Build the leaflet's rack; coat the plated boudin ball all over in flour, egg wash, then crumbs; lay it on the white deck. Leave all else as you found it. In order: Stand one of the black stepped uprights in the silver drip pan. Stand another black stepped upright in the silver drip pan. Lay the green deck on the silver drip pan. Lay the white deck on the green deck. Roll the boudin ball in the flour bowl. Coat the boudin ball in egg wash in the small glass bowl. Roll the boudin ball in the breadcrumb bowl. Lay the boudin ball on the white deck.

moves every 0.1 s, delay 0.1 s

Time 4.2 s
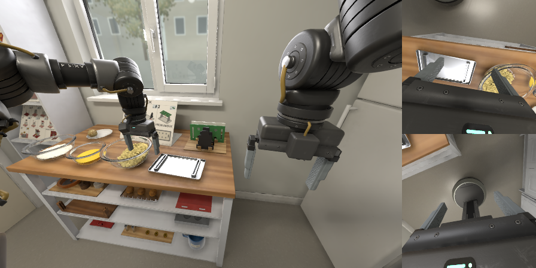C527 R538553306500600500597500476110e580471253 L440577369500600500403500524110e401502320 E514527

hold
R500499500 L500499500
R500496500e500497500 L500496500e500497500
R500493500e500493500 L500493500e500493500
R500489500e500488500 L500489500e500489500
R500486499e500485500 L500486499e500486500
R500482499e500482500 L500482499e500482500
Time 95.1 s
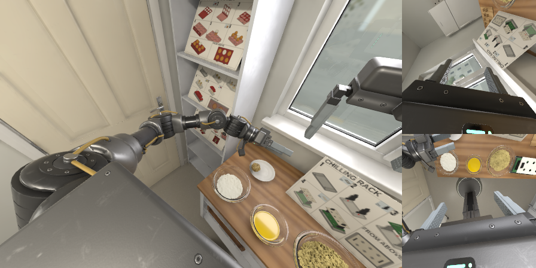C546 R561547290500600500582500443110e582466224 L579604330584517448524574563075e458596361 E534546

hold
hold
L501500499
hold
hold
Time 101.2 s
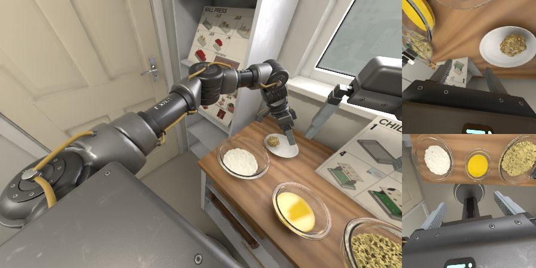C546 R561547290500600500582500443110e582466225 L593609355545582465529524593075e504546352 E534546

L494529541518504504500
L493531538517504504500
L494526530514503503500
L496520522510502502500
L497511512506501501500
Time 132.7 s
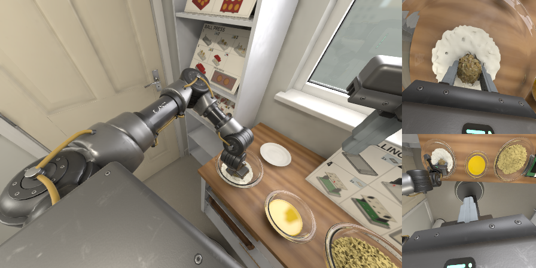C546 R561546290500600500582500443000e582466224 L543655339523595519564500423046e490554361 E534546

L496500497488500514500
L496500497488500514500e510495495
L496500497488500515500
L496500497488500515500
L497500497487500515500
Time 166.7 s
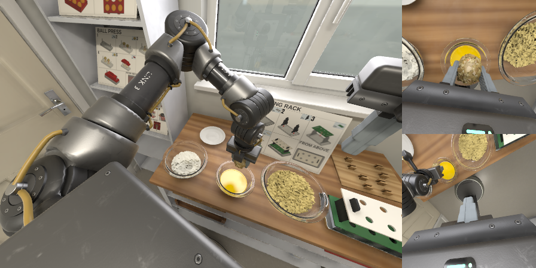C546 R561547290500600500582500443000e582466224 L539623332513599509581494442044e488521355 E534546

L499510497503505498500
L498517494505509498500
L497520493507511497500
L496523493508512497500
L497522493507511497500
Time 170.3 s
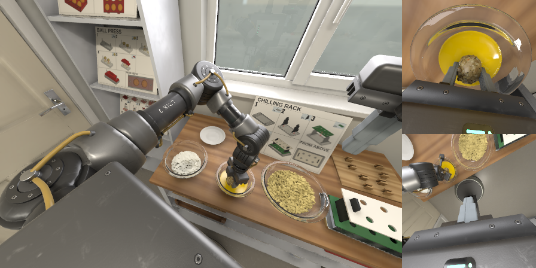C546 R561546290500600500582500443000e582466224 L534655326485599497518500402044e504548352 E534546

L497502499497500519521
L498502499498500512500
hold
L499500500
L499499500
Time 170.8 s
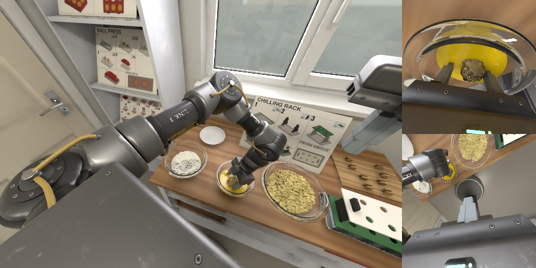C546 R561546290500600500582500443000e581466225 L532655326465593494518500402065e512551345 E534546

L500497500503495496500
L501494500506489492509
L502492500508486490500
L502492501509486489500
L501492501509486490500
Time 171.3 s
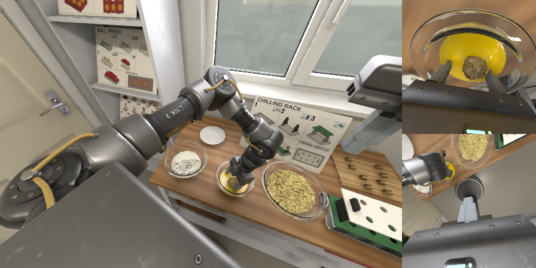C546 R561546290500600500582500443000e582466224 L533653326473596497529505405074e507549349 E534546

L502492500508486490500
L502492500508486490500
L502492501509486490500e494491504
L501495501509487490500e498493501
L502498501508487490500
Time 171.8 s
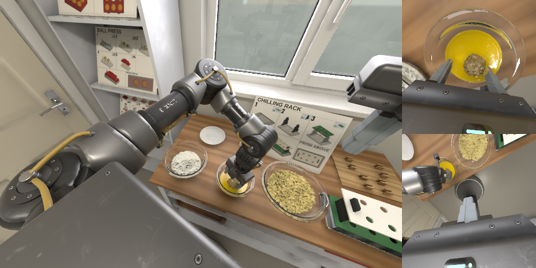C546 R561547290500600500582500443000e582466224 L534650326491599507553511416074e502546353 E534546

L502500501508486490500
L502500501509486490500
L501500501509486490500
L502500501509486490500
L502499501508487490500
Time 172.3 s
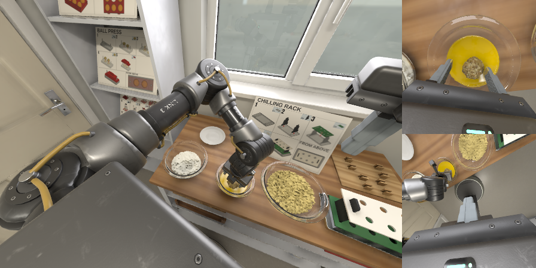C546 R561547290500600500582500443000e582466225 L535649326505598522574511433074e504546352 E534546

L502499501509487490500
L502500501509486490500e523497480
L501500501509486490500e529492472
L501499501509486490500
L501499500508487491500
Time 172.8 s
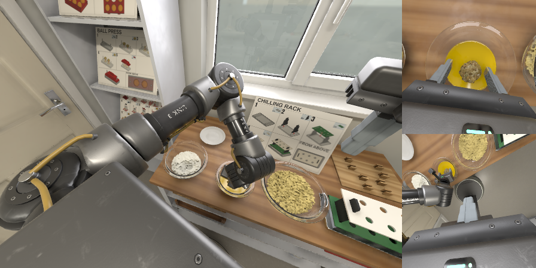C546 R561547290500600500582500443000e582466224 L536649327515590540590504456074e516545341 E534546

L501499501505491494500
L500500501
hold
hold
hold
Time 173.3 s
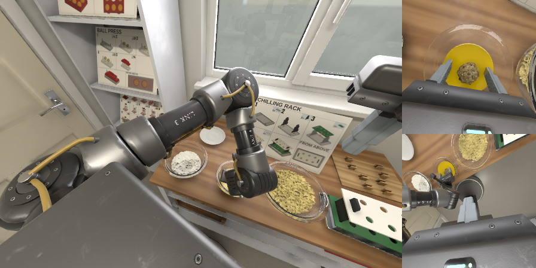C546 R561547290500600500582500443000e582466224 L536649327517587547594500466074e519546337 E534546

L501509495498500501497
L501517491495500502493
L501520493
L500517498
L500511499
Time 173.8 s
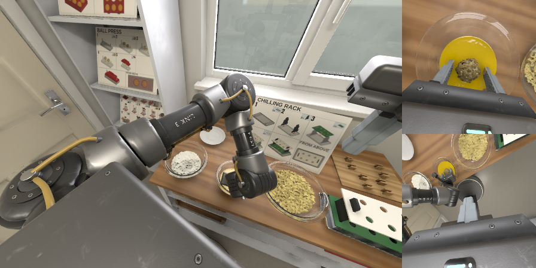C546 R561547290500600500582500443000e582466224 L536654325515589543594500466067e519550338 E534546

hold
hold
L500499500500500500478
hold
hold
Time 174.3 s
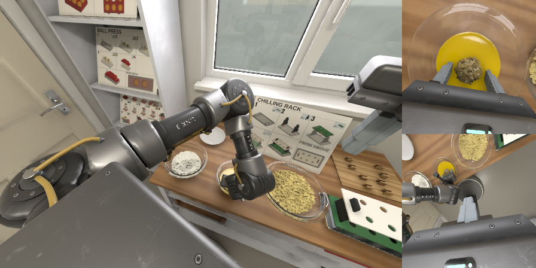C546 R561547290500600500582500443000e582466225 L536657325515589543594500466066e519553338 E534546

hold
L499500499498500501500
L499500499492500503500
L499500498486500505500
L499499499482500506500
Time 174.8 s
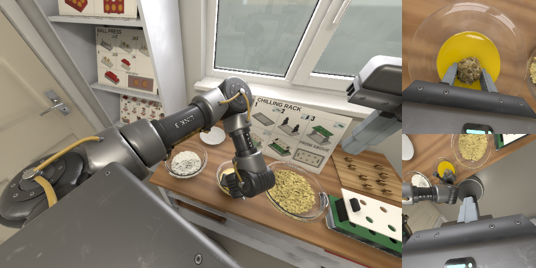C546 R561547290500600500582500443000e582466225 L536657325514591539594500466046e516552341 E534546

L499499498480500507500e466492529
L499498498480500507500
L500497497480500506500
L499498497480500506500
L499499498480500507500
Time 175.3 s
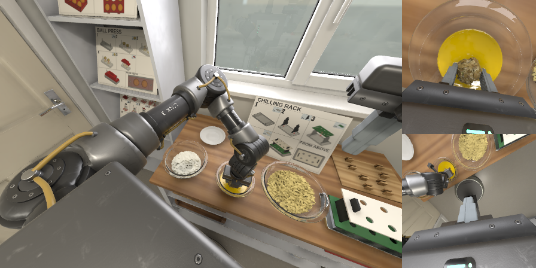C546 R561547290500600500582500443000e582466224 L536656324502600508594500466046e501550354 E534546

L498500498480500507500
L499499497480500507500
L499499497481500507500
L499499498481500507500
L498500498481500506500
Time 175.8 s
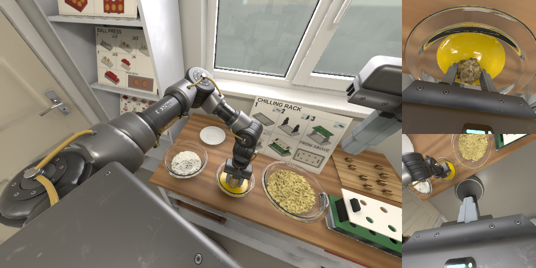C546 R561547290500600500582500443000e582466224 L535656322490596474594500466046e494554359 E534546

L498500498481500507500
L499500498480500507500
L500501497481500507519
L500501498488499504500
hold
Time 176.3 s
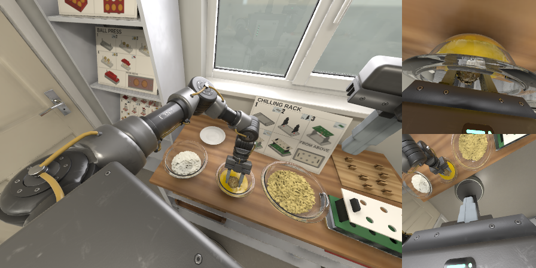C546 R561547290500600500582500443000e582466224 L535656321479579442594500466051e497562356 E534546

hold
L499501500501501499500
L499498501506503496500
L500493501511505492509
L501490502515506490500e489477508
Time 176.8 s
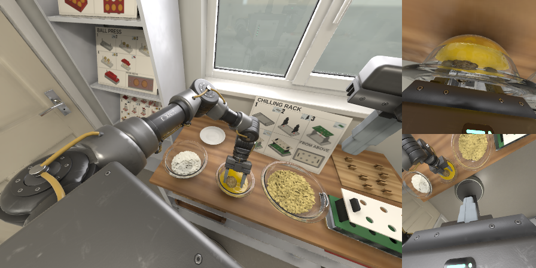C546 R561547290500600500582500443000e582466224 L534656321479580444593499464065e496561357 E534546

L501491502516506489500e490476506
L501492503516506489500
L501492502515506489500
L501491503515506489500
L502492503515506489500
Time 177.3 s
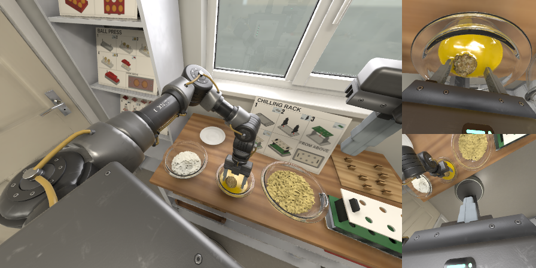C546 R561547290500600500582500443000e582466225 L535652323491595469588493454074e492551360 E534546

L501495502516507489500
L501499502516507490500
L501500502516506490500
L502500503515506490500
L501500503515506489500e508495495
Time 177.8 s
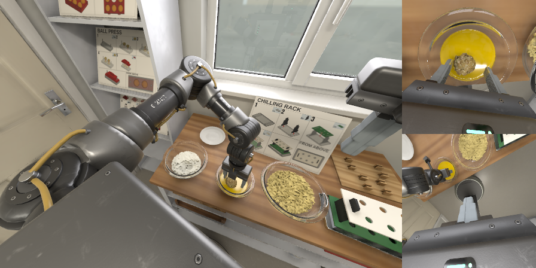C546 R561547290500600500582500443000e582466225 L536650324509600498580491441074e492545359 E534546

L501500503516506489500
L501499502516507489500
L502499502516507489500
L502500502515506490500
L501500502516506490500e523513485
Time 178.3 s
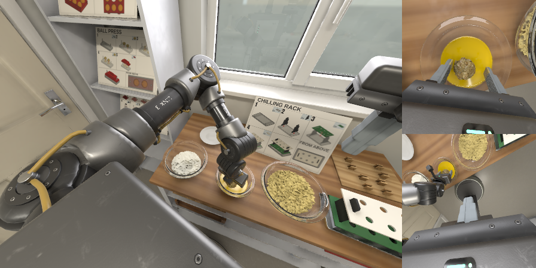C546 R561547290500600500582500443000e582466225 L536649325527594520572494431074e498545356 E534546

L501499502516506489500
L501499501515506490500
L502499500510504493500
hold
hold
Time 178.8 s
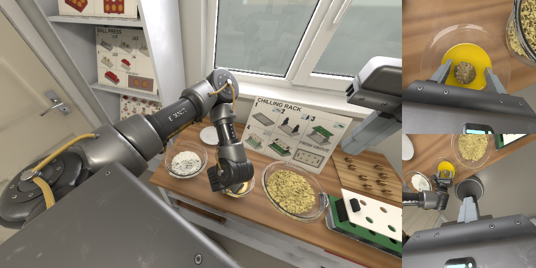C546 R561547290500600500582500443000e582466225 L537649326545581538564500423074e511551346 E534546

hold
hold
hold
L500500500500504501500
L499502499499508502500
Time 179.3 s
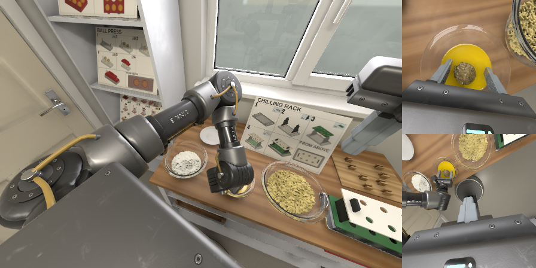C546 R561547290500600500582500443000e582466225 L537649326545581538564500423074e510551347 E534546

L498503499498512502500e455515535
L497504499498515502500e441525540
L496504500498517503500
L497504499498518503500
L498503498498518502500
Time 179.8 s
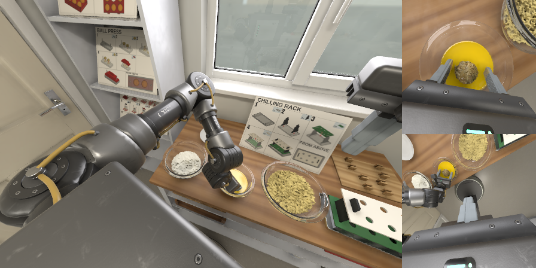C546 R561547290500600500582500443000e582466224 L536650326548584527547501412074e491558360 E534546

L498503498498517502500
L497504499498516502500
L498506499498514502493
L498511499499509501500
L500514499
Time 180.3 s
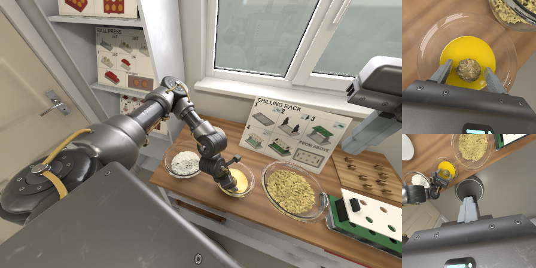C546 R561547290500600500582500443000e582466224 L535653325549586510519500402074e469566368 E534546

L500511499
hold
hold
hold
L499500499500500500478
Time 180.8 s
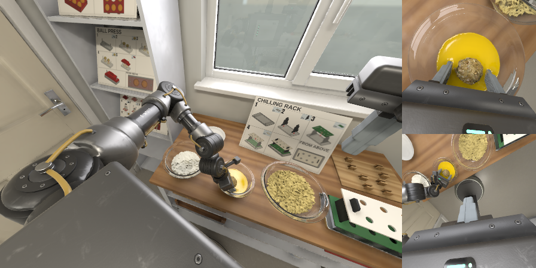C546 R561547290500600500582500443000e582466225 L535657325549586509518500402066e467569368 E534546

hold
L500500500
L500500501500500501500
L500500500499500508500
L499499500498501516500
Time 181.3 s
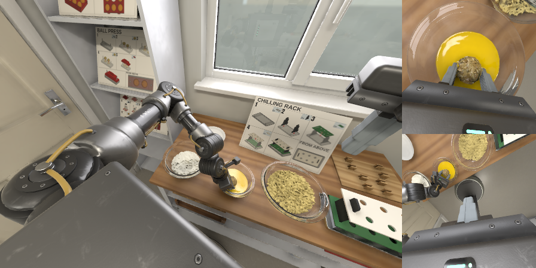C546 R561547290500600500582500443000e582466225 L535657325549587508518499402046e467569368 E534546

L499498500497500521500
L498498501496499522500
L498498500496500522500
L497498500496500521500e536480485
L497499500496500521500
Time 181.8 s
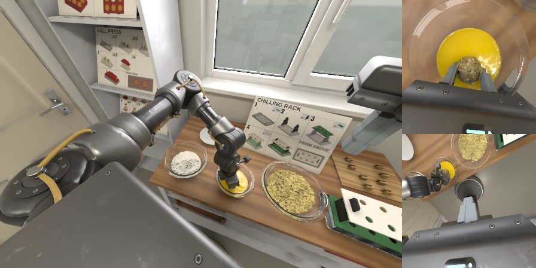C546 R561547290500600500582500443000e582466225 L534656325519598503517500402046e485556363 E534546

L498499500497500521500
L498500499497500522500
L498500500496500521500
L497501500496500521500
L497502500496500520519
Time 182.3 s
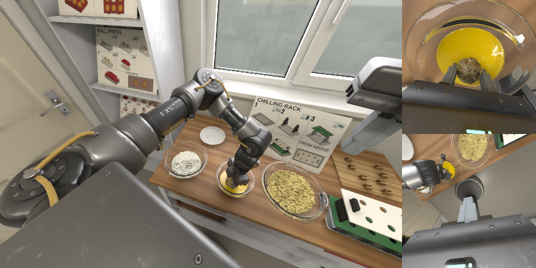C546 R561547290500600500582500443000e582466225 L533656325483598497518500402045e502553354 E534546

L499501499498500513500
L499501500
hold
hold
hold
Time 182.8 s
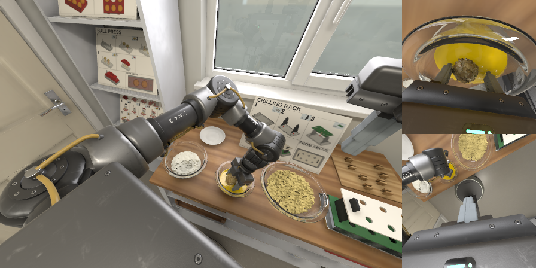C546 R561547290500600500582500443000e582466225 L532657325465593494518500402064e510555347 E534546

L501499500500500499500
L502494500501500493500
L503489500503500485509
L503486501504500480500
L503487501504500479500
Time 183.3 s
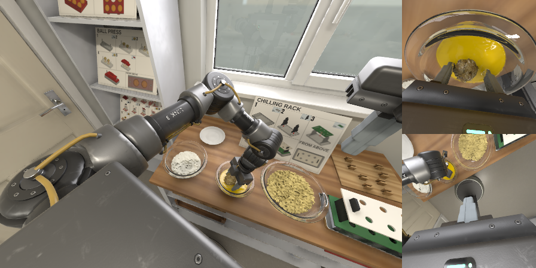C546 R561547290500600500582500443000e581466225 L532655325474596495518500402068e505552351 E534546

L503488501503500480500
L504490500503500480500
L504494500503500480500
L503498500504500480500
L503500501504500480500
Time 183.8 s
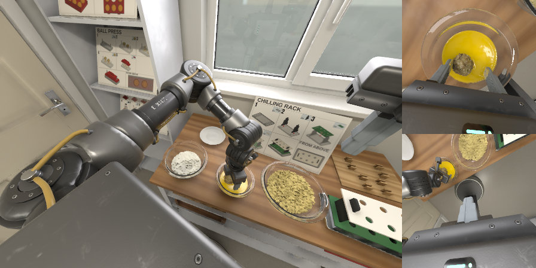C546 R561547290500600500582500443000e582466225 L534649326509600502517500402073e490549361 E534546

L503499501503500480500
L503500500503500480500
L504499500503500480500
L503499500504500480500
L503499501504500481500
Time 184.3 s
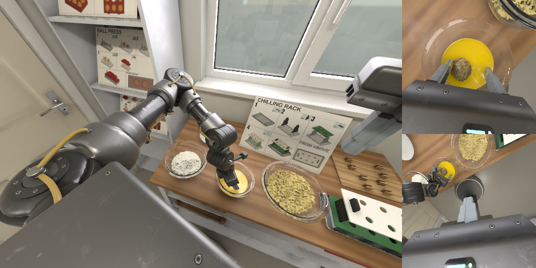C546 R561547290500600500582500443000e582466225 L536649326542590507517500402073e474558367 E534546

L501500501502500487500
hold
hold
hold
hold
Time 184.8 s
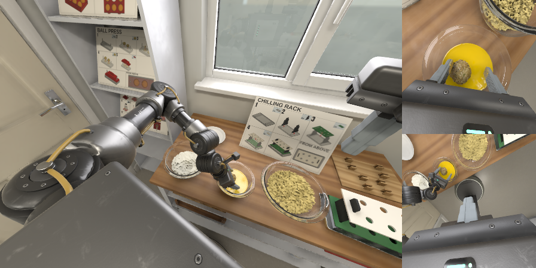C546 R561547290500600500582500443000e582466224 L537649326558581510517500402073e461569369 E534546

hold
hold
hold
hold
hold
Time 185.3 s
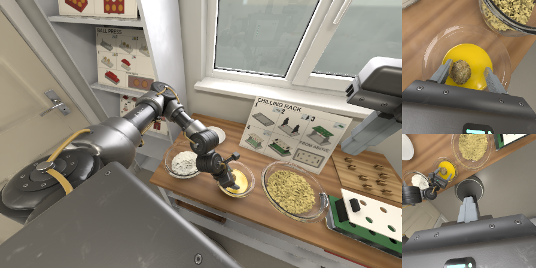C546 R561547290500600500582500443000e582466225 L537649326558581510517500402073e460569369 E534546

hold
L500500501500495500500e511495499
L500500502500490500500e522491497
L500500502499485501500
L500501502498482501500
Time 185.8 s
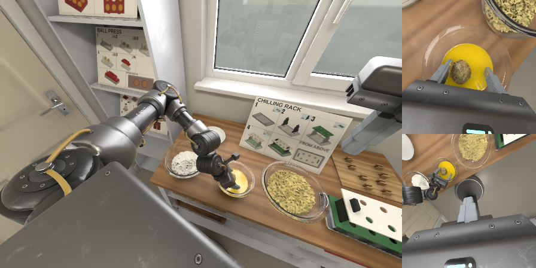C546 R561547290500600500582500443000e582466224 L537649326557581514524500403073e464567368 E534546

L500501502498480501500
L499502503498479501500
L499501504499479501500
L499501504499479501500
L499501503499479501500
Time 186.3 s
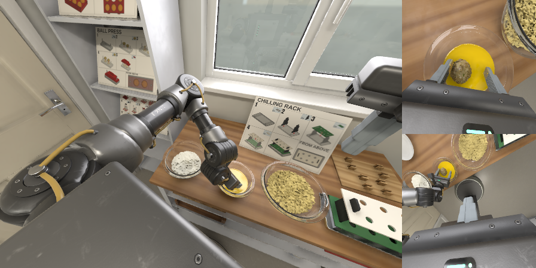C546 R561547290500600500582500443000e582466225 L536650328548582530557496418074e494558359 E534546

L499501503499479501500e548485469
Re500500500 L498501503499479501500e544480467
L498501503498479501500e538480469
L497502503498479502500
L498500502498479502500e525482474
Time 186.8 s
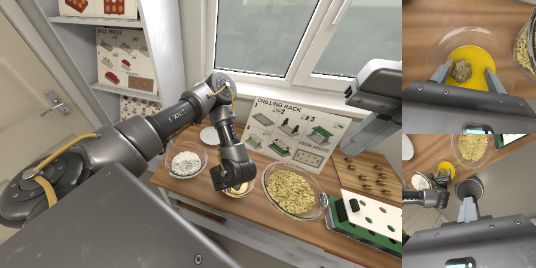C546 R561547290500600500582500443000e582466225 L536650329536584541580495440074e510551347 E534546

L498501502498479501500
L498500502499479501500
L497501501499479501500
L498501501498480501500
L498501501498480501500
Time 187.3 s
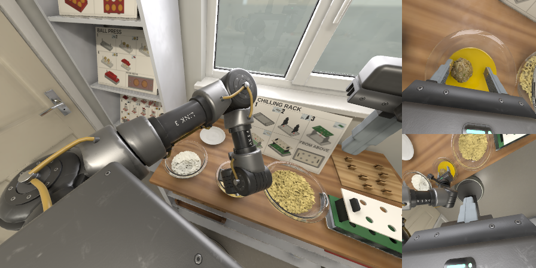C546 R561547290500600500582500443000e582466225 L535650331518585549596496473073e519547337 E534546

L498501501498480501500
L497502501498480501500
L498501500498480500500e503501496
L498501501498479500500
L498501500498480501500e505495493
